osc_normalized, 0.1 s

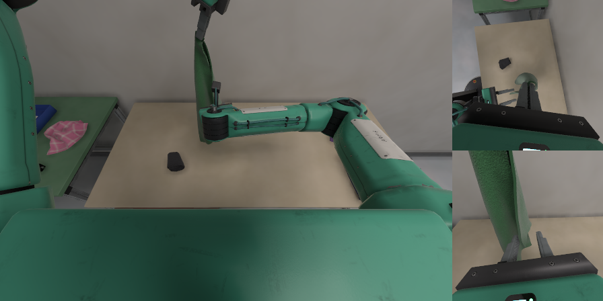R 592 33 1139, 89 2 -46, 8 -99 13, 38. L 657 75 1359, 14 40 -90, 95 -33 0, 3. Base. Head 0 57. Camera 126 0 1549, 54 0 -84, 0 -100 0

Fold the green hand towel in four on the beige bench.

[0.001, 0.006, 0.000, 0.000, 0.000, 0.000, 0.53, 0.000, 0.000, 0.000, 0.000, 0.000, 0.000, 0.95, 0.000, 0.000, 0.000, 0.000, 0.000]
